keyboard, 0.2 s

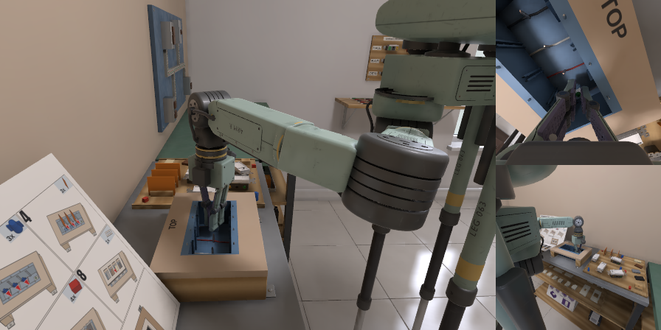R -70 368 602, 0 100 0, -88 0 47, 8. Base. Camera 405, 1 37 93, 100 -2 0

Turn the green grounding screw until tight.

> a2 w2 e23 x7
